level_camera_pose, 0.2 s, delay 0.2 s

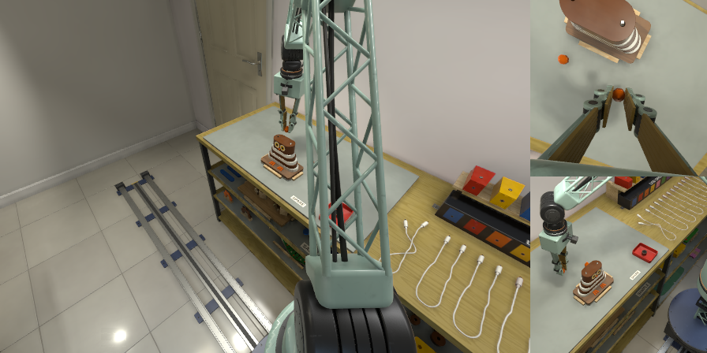R 106 582 970, 0 100 1, -87 0 50, 23. Camera 727, 0 68 73, 100 0 0
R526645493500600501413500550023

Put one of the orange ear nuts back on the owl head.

R521630480500600500404500528017
